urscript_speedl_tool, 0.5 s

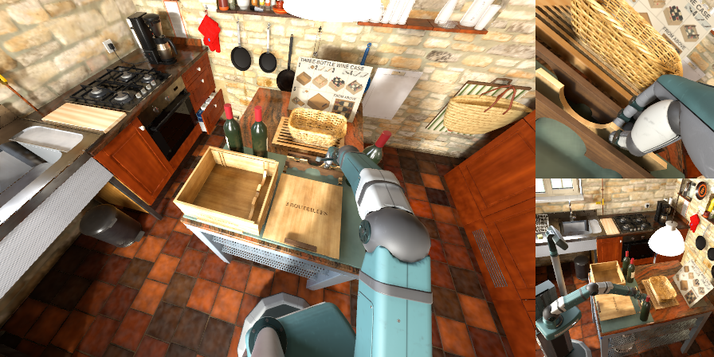R 280 658 544, -6 100 8, 27 -6 96, 3, tips 15 37 124, 21 55 125, 4 55 124. Base. Head 75 55. Camera 1641, 0 82 57, 100 0 0

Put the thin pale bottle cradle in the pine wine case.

speedl(in_tool([0.011, 0.003, -0.140, 0.00, 0.00, 0.00]), a=5)
rq_move(255)
set_thumb([0.000, 0.000, 0.000])
set_index([0.000, 0.000, 0.000])
set_middle([0.000, 0.000, 0.000])
set_base([0.000, 0.000, 0.000])
set_head([0.00, 0.00])
